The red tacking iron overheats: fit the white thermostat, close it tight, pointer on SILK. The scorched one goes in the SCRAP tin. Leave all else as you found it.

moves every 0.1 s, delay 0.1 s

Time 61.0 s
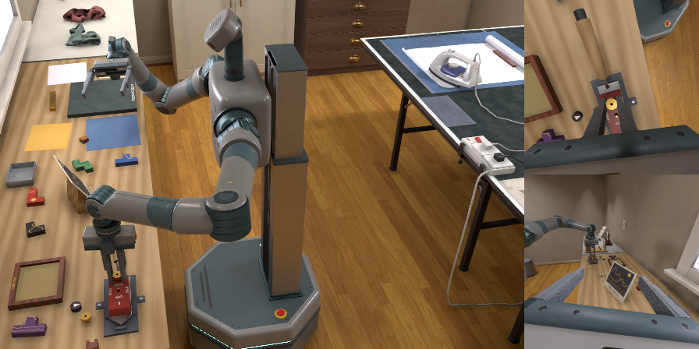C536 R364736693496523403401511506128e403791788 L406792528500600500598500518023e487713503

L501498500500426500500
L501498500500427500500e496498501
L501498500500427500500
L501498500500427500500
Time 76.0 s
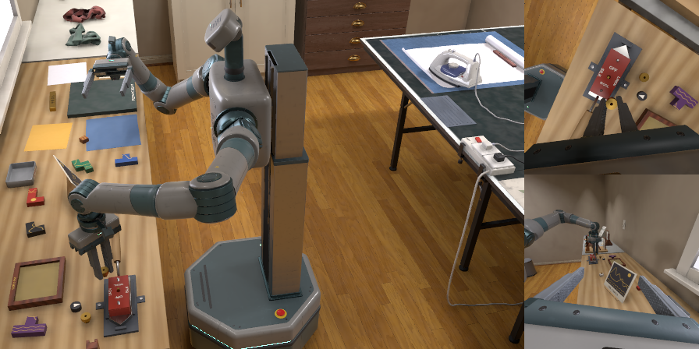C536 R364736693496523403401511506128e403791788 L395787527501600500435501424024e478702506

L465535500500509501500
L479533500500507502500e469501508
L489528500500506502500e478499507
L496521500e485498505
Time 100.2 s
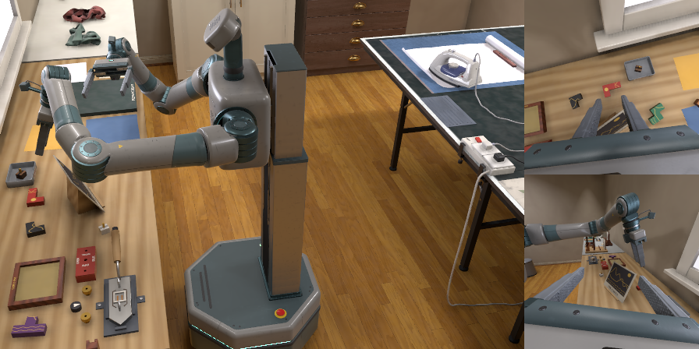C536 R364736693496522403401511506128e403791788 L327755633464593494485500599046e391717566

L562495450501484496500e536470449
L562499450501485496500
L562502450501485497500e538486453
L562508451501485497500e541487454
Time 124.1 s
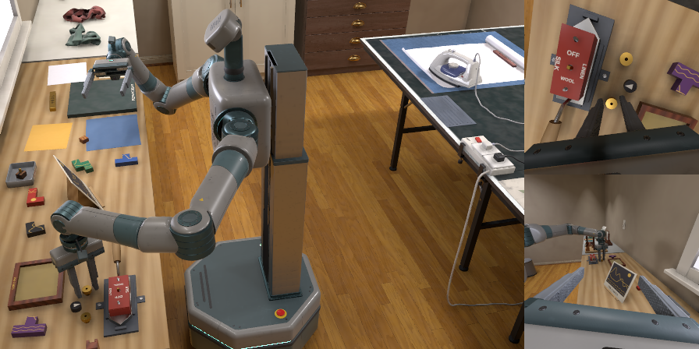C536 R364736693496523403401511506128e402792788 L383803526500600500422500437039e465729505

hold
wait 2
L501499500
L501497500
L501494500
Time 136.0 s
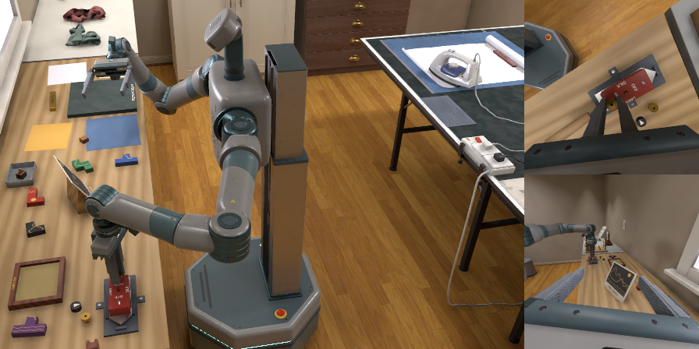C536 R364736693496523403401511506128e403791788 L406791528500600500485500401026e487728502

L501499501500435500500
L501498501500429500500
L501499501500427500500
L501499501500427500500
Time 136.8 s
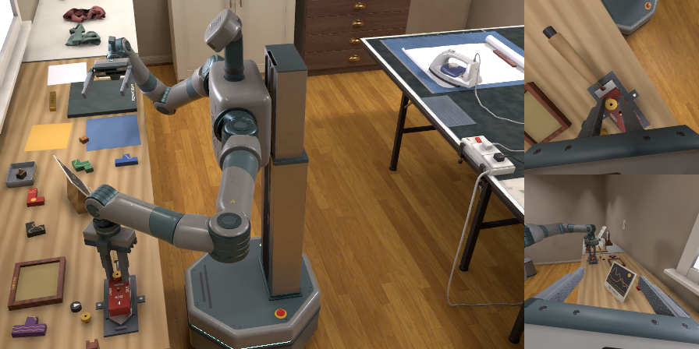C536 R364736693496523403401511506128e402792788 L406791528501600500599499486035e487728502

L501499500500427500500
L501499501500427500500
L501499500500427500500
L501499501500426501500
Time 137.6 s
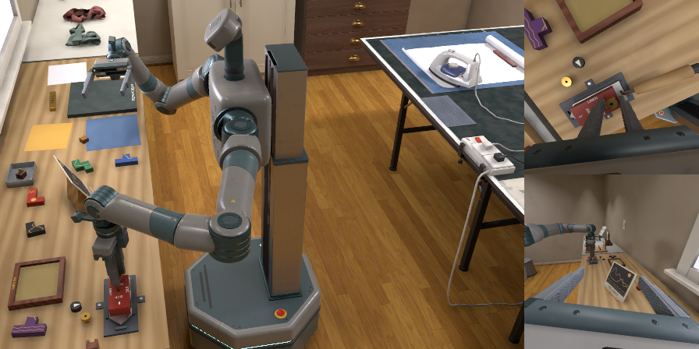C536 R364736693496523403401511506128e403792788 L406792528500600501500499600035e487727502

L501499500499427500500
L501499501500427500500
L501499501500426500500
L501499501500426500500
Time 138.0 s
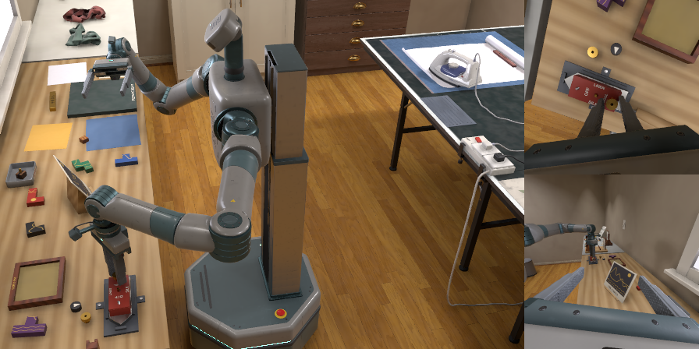C536 R364736693496523403401511506128e402792787 L406792528500600500425500566035e487727502

L501499501500427500500
Re499500499 L501499501500427500500e498497500
L501499500500430500480
L501498500500465500500
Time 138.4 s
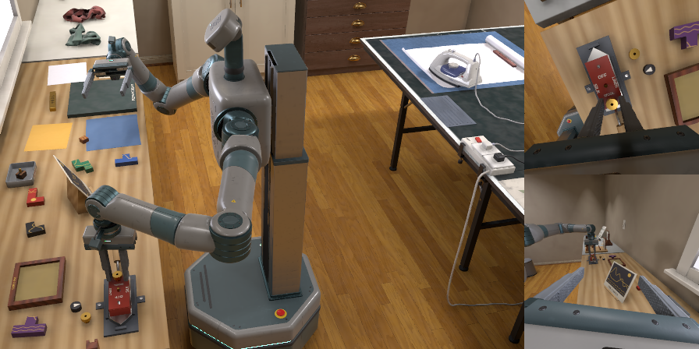C536 R364736693496523403401511506128e402792787 L406792528500600500401500486035e487727502

L501499501500511500500
L501499501500548500500
L501499501500566500500
L501499501500572500500
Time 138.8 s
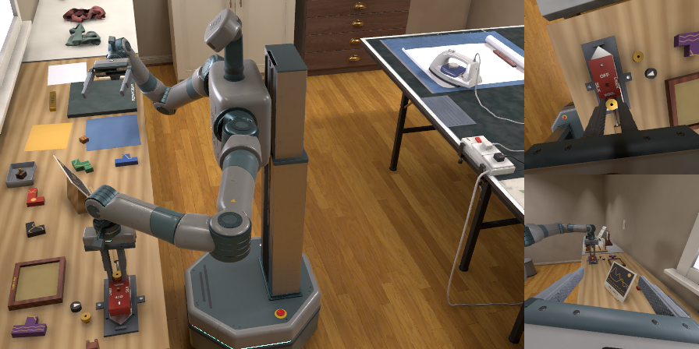C536 R364736693496523403401511506128e402792787 L406792528500600500400500497024e487727502

L501499501500573500500
L501499501500573500500
L501499501500573500500e499498501
L502499501500573500500
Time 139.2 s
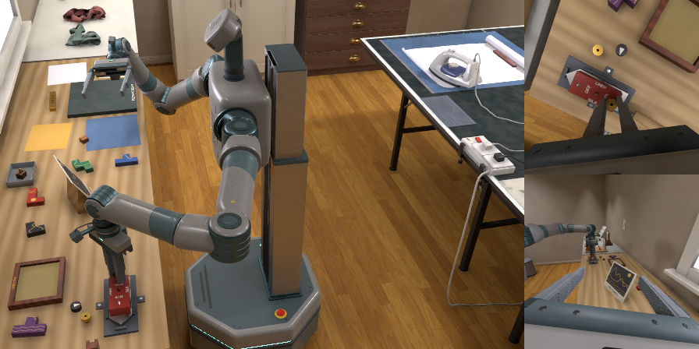C536 R364736693496523403401511506128e402792787 L406792528500600500431500573024e487728502

L502499501500574500500
L502499501500574500500
L502499500500574500500
L502499500500573500500
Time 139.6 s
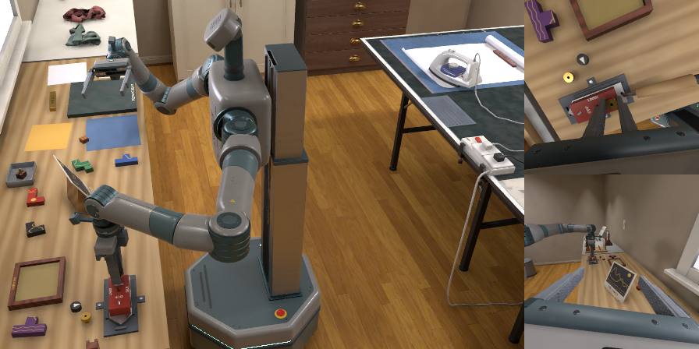C536 R364736693496523403401511506128e403792787 L406792528500600500510500599024e487727502

L501499500500573500500
Re498500499 L501499500500573500500e498498500
L501499500500573500500
L501499500500573500500
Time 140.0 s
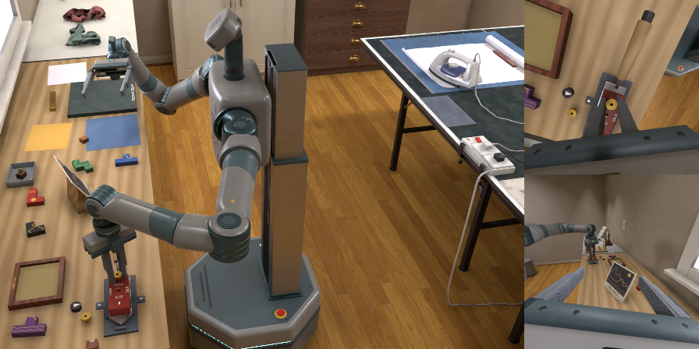C536 R364736693496523403401511506128e403792787 L406792528500600500582500558024e487728502

L501499500500574500500
L501499500500574500500
L501499500500574500500
L501499500500573500500
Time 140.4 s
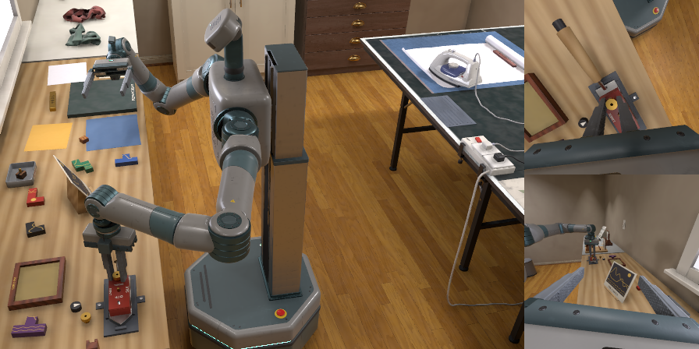C536 R364736693496523403401511506128e402792787 L406792528500600500597500476024e487728502

Re499500499 L501499500500573500500e499497500
L501499500500573500500
L501499500500574500500
L501499500500573500500
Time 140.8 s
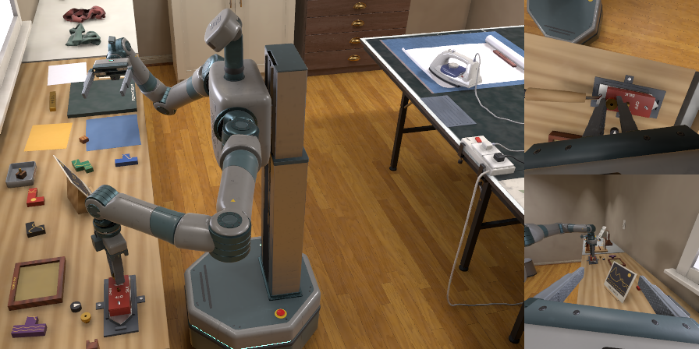C536 R364736693496523403401511506128e402792787 L406792528500600500546500411024e487727502

L501499501500559500500
L501499501500536500500
hold
hold
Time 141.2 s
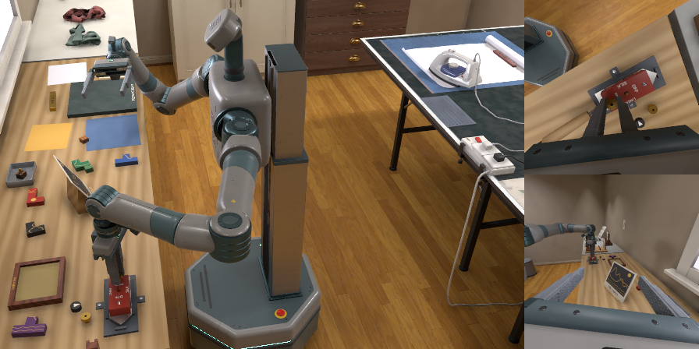C536 R364736693496523403401511506128e402792787 L406792528500600500486500401024e487727502

hold
hold
L501499501500476500511
L501499501500452500500
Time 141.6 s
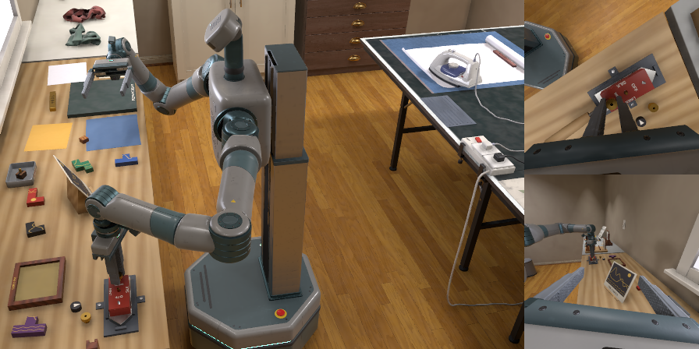C536 R364736693496523403401511506128e402792787 L406792528500600500485500401024e487727502

L501499501500435500500
L501499500500429500500
Re499500500 L501499500500427500500e498497500
L501499500500427500500
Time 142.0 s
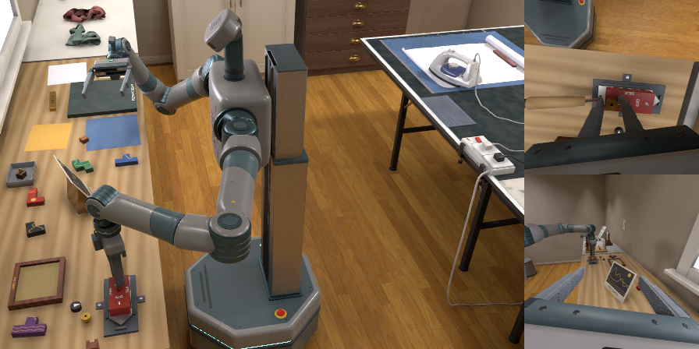C536 R364736693496523403401511506128e402792787 L406792528500600500554500416035e487728502

L501498501500427500500
L501498501500427500500
L501499501500426500500
L501499501500426500500
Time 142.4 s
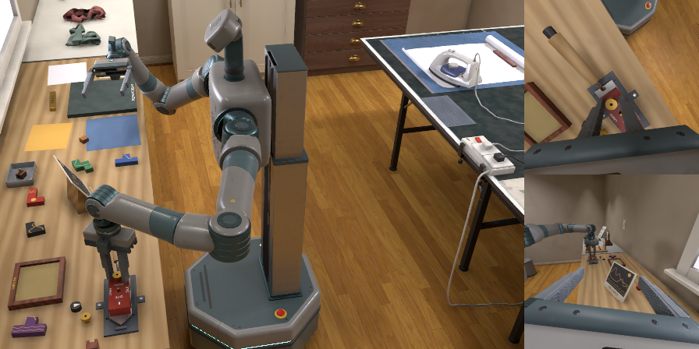C536 R364736693496523403401511506128e402792787 L406792528500600500599500486035e487727502

L501499501500427500500
L500499501500427500500e499499501
L500499501500427500500
L500499500500426500500
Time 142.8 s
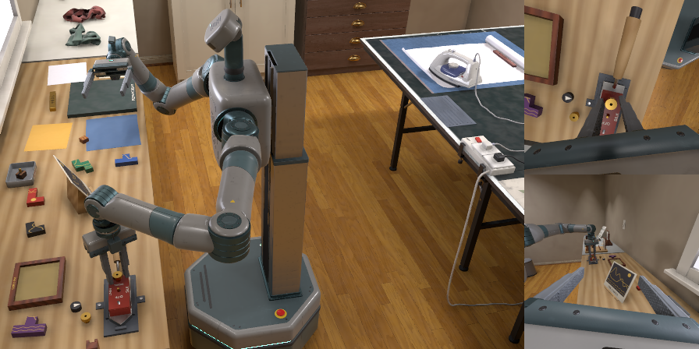C536 R364736693496523403401511506128e402792787 L406792528501600500576499565035e487728502

L501499500500426500500
L501499500500427500500
L501499501499427500500e500498501
L501499501499427500500
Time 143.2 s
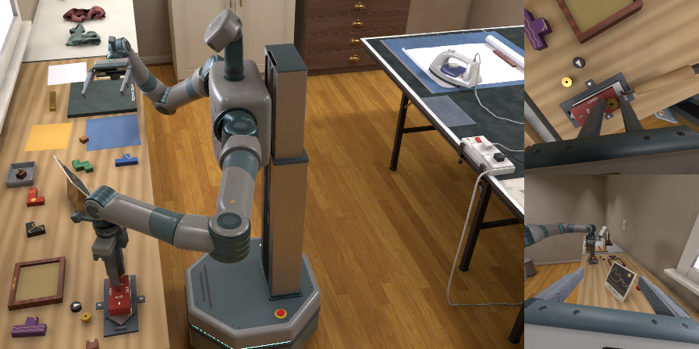C536 R364736693496523403401511506128e402792787 L406792528501600501500499600035e487728502

L501499501499427500500
L501499501500427500500
L501499500500426500500
L501499500500426500500
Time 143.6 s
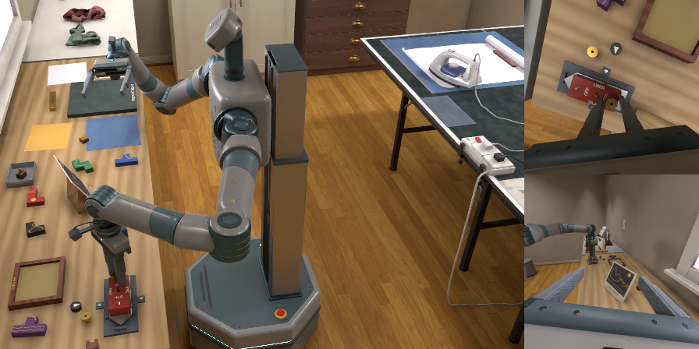C536 R364736693496523403401511506128e403792787 L406792528500600500425500566035e487727502

L501499500500426500500
Re498500499 L501499501500427500500e499497500
L501499501499430500479
L500498501499465500500
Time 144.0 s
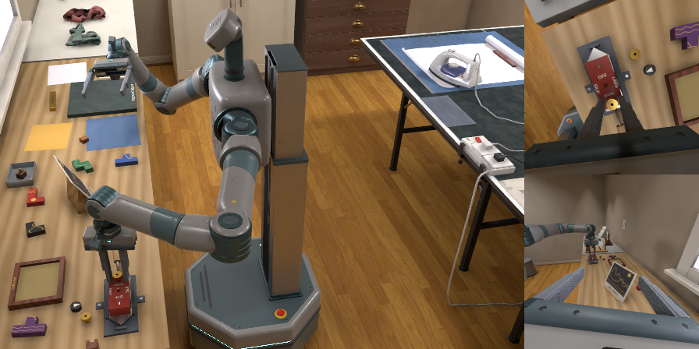C536 R364736693496523403401511506128e402792787 L406792528500600501401500486035e487728502

L500499501500511500500
L501499501500549500500
L501499501500566500500
L501499501500572500500
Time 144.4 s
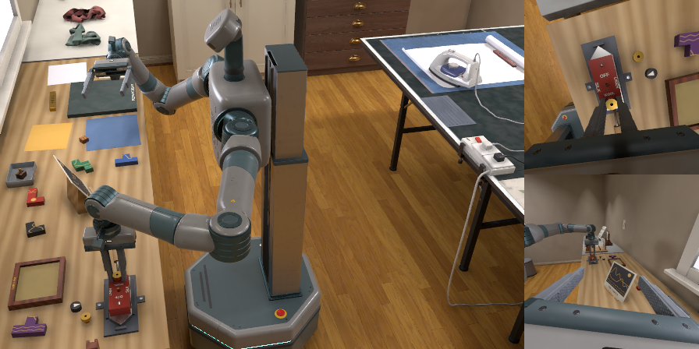C536 R364736693496523403401511506128e402792787 L406792528500600500400500497023e487727502

L501499501500573500500
L501499501500573500500e499499501
L501499501500573500500
L501499501500573500500
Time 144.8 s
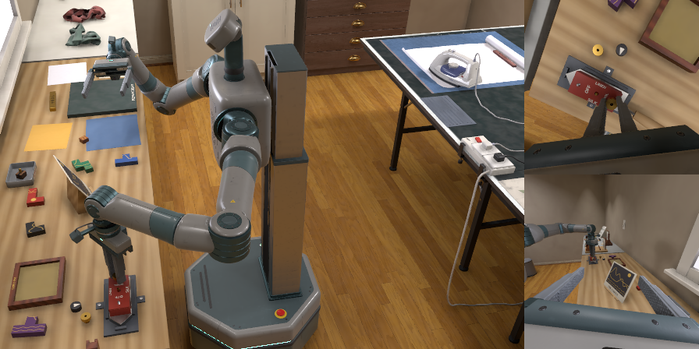C536 R364736693496523403401511506128e402792787 L406792528500600500431500573023e487728502

L501499501500574500500
L501499501500574500500
L501499501500574500500e499498501
L501499501500573500500
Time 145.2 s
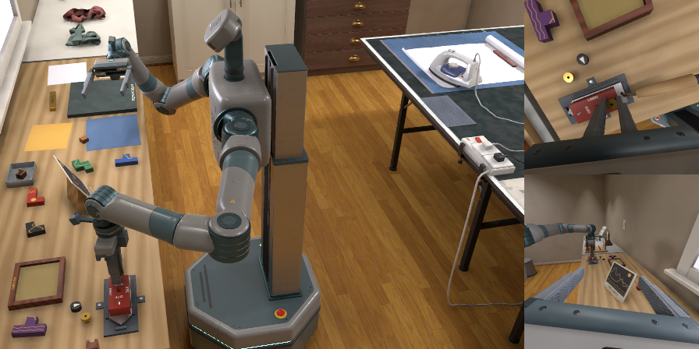C536 R364736693496523403401511506128e402792787 L406792528500600500510500599023e487728502

L501499501500573500500
L501499501500573500500
L501499501500574500500
L501499501500574500500
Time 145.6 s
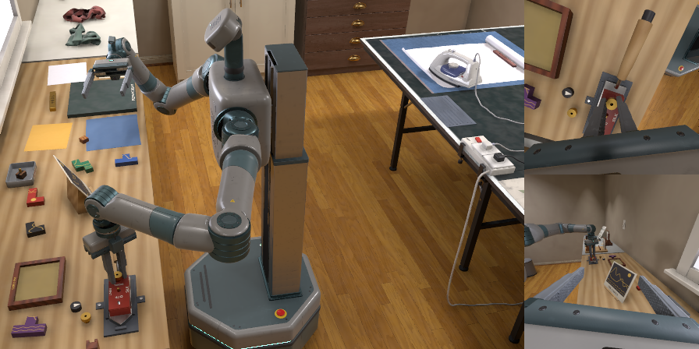C536 R364736693496523403401511506128e403792787 L406792528500600500582500558023e487727502

L501499501500573500500
Re498500499 L501499501500573500500e498498500
L501499501500573500500
L501499501500574500500
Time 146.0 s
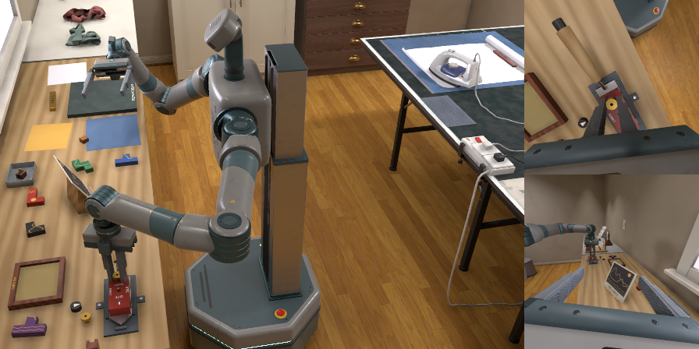C536 R364736693496523403401511506128e403792787 L406792528500600500597500476023e487728502

L501499501500574500500
L501499501500573500500
L501499501500573500500
L501499501500573500500
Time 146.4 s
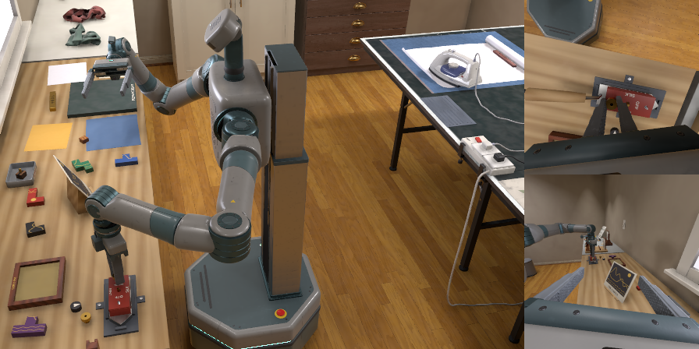C536 R364736693496523403401511506128e402792787 L406792528500600500546500411023e487728502

L501499501500559500500
Re499500499 L501499501500536500500e498497500
hold
hold
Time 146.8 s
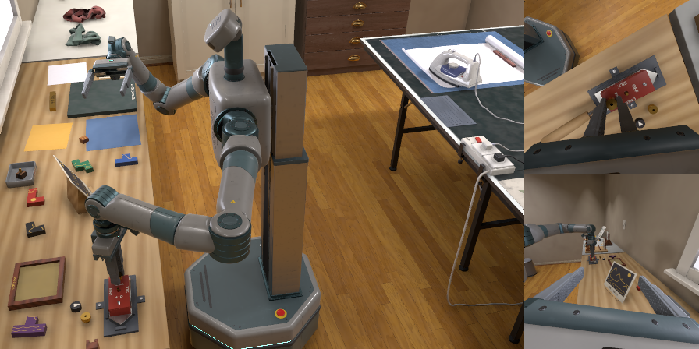C536 R364736693496523403401511506128e402792787 L406792528500600500486500401023e487728502

hold
hold
L501499501500476500512
L502499501500453500500
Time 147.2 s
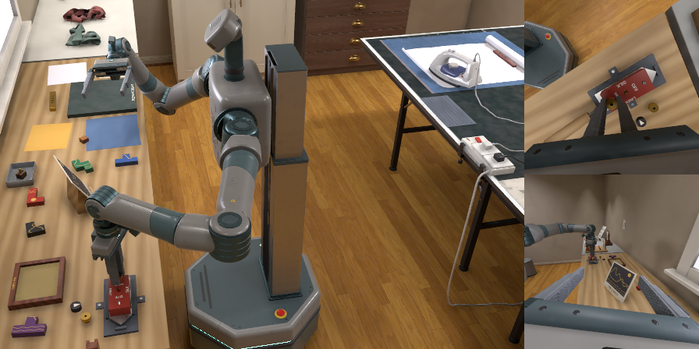C536 R364736693496523403401511506128e402792787 L406792528500600500485500401023e487727502

L502499500500435500500
L501498500500430500500
L500498500500428500500
L500499501500428500500
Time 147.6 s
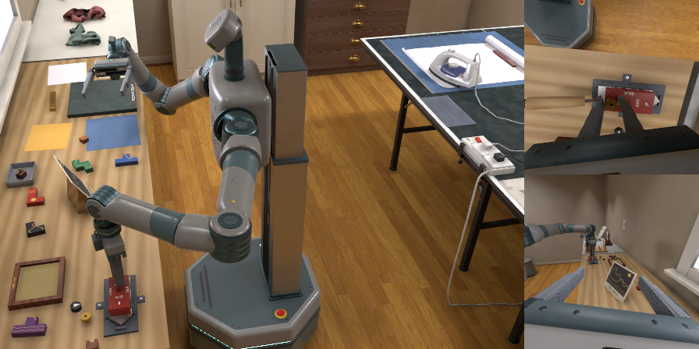C536 R364736693496523403401511506128e402792787 L406792528500600500554500416035e487728502

L501499501500427500500e498498501
L501499501500427500500
L501499501500427500500
L501499500500427500500
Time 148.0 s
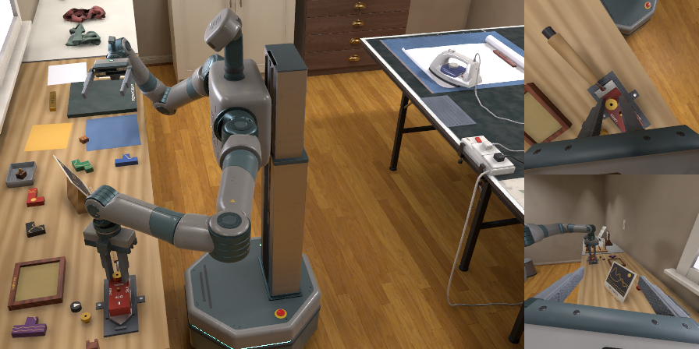C536 R364736693496523403401511506128e403792787 L406792528500600500599500485035e487727502

L501499500500427500500
L501499501500427500500
L501499501500428500500
Re498500499 L500499501500428500500e498497500
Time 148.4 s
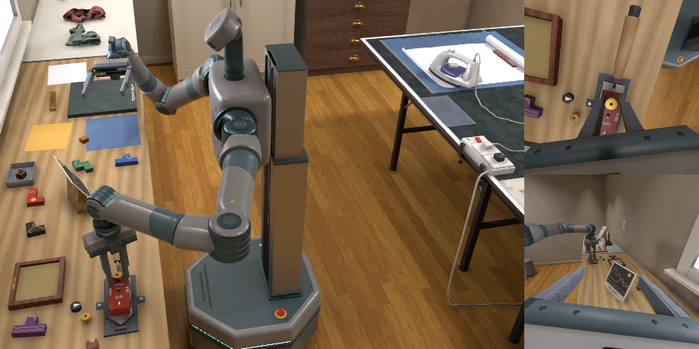C536 R364736693496523403401511506128e403792787 L406792528501600500577499564035e487728502

L500499501500427500500
L500498501500427500500
L501499501500427500500
L501499500500427500500
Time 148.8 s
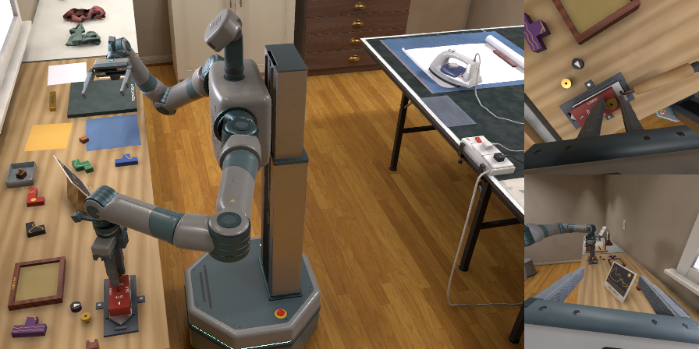C536 R364736693496523403401511506128e402792787 L406792528500600501503499600035e487727502

L501499500499427500500
L501499500499428500500
L501499501500428500500
Re499500499 L501499501500428500500e499497500
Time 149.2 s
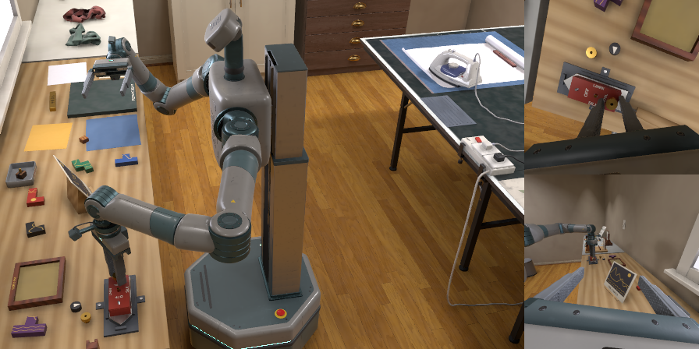C536 R364736693496523403401511506128e402792787 L406792528500600500427500568035e487728502

L501499501500427500500
L501499500500427500500
L501499501500427500500
L501499500500427500500
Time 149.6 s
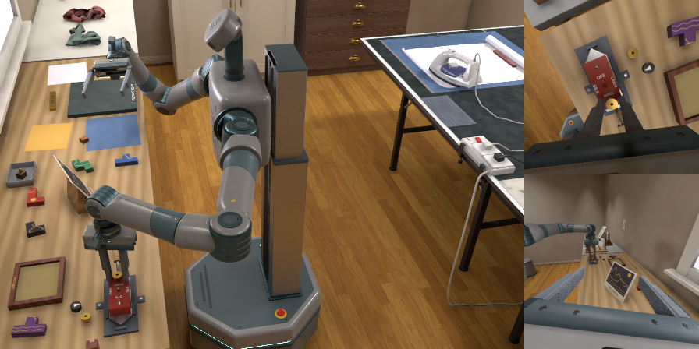C536 R364736693496523403401511506128e402792787 L406792528500600500400500490035e487727502

L501499501500428500500
L501499500500444500500
L501499501500467500500
hold
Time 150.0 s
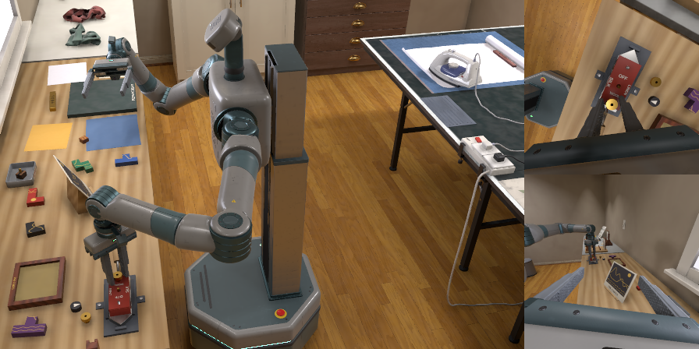C536 R364736693496523403401511506128e402792787 L406792528499600500434500425035e488728502

hold
hold
hold
L501499500500524500480
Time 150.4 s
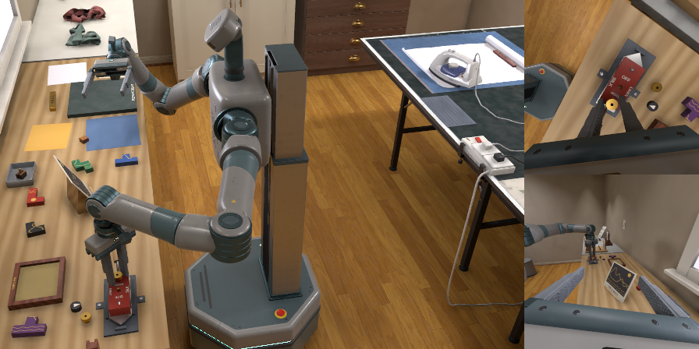C536 R364736693496523403401511506128e402792787 L406792528499600500439500420035e488728502

L501499500500547500500
Re499500499 L501499501500564500500e497497500
L501499501500570500500
L501499501500572500500
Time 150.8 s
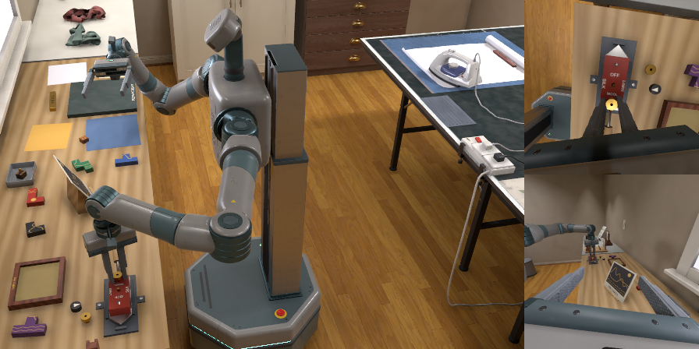C536 R364736693496523403401511506128e402792787 L406792528500600500408500461024e487728502

L501499501500572500500
L501499501500572500500
L501499501500572500500
L502499501500573500500
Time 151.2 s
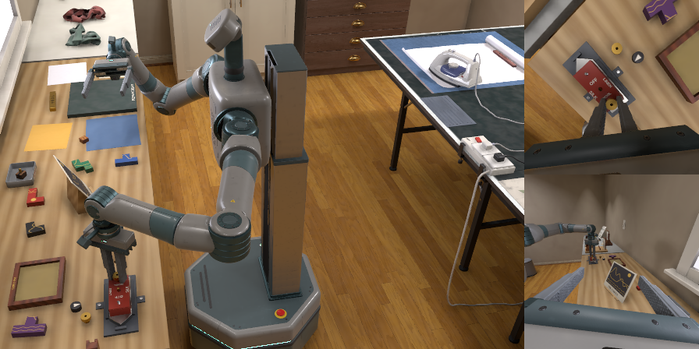C536 R364736693496523403401511506128e402792787 L406792528500600500409500542024e487727502

L502499501500573500500
Re499501499 L502499501500572500500e499497500
Re500499502 L502499501500572500500
L502499501500572500500
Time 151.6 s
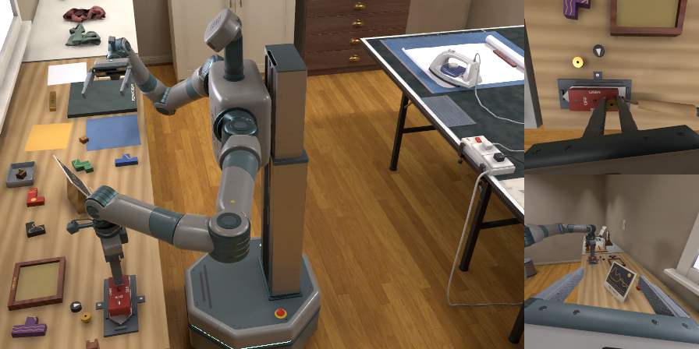C536 R364736693496523403401511506128e402792787 L406792528500600500472500596024e487728502

L502499501500573500500
L502499500500572500500
L502499500500572500500
L502499500500572500500
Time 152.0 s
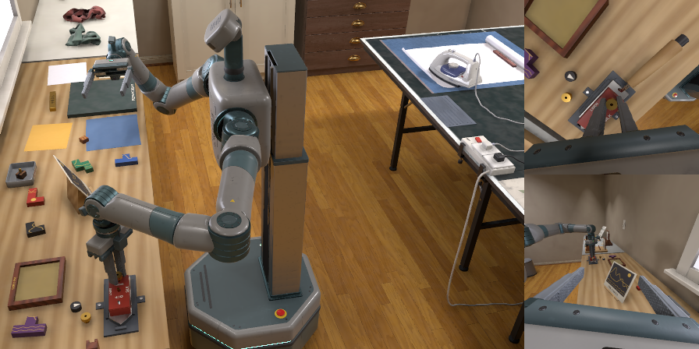C536 R364736693496523403401511506128e402792788 L406792528500600500553500585024e487727502

L502499500500573500500
L502499500500573499500
L502499500500572499500e498498501
L501499500500572499500
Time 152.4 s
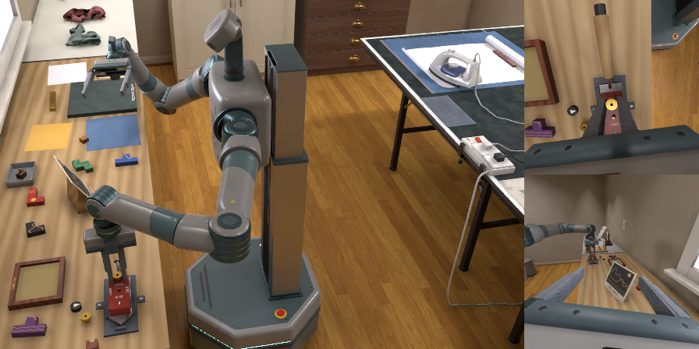C536 R364736693496523403401511506128e402792788 L406792528500600500599500517024e487728502

L501499500500572500500
L501499500500572500500
L501499500500570500500
L501499500500557500500
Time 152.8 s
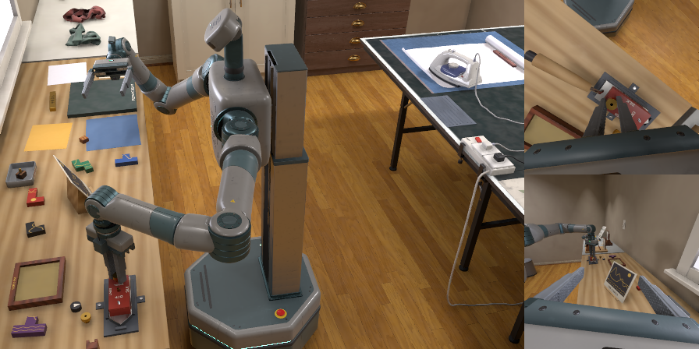C536 R364736693496523403401511506128e403791788 L406792528500600500579500438023e487727502

L501499501500487500500
L501499501500468500500
hold
hold
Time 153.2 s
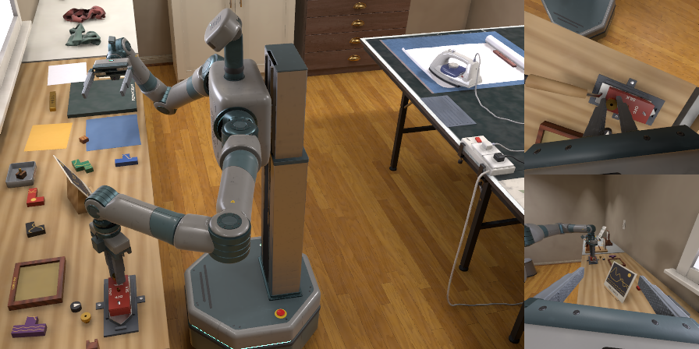C536 R364736693496523403401511506128e403791788 L406792528500600500574500432024e487728502

hold
L501499500500504500500
L501499500500512500500
L501499500500518500500
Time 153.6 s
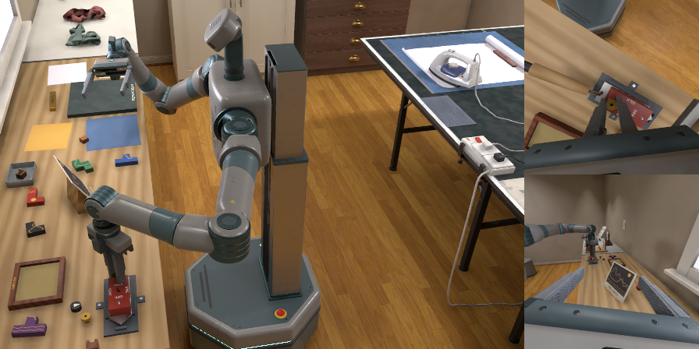C536 R364736693496523403401511506128e403791788 L406792528500600500578500437023e487728502

L501499501500519500500
L500499501500515500500
hold
L501499501500505501500
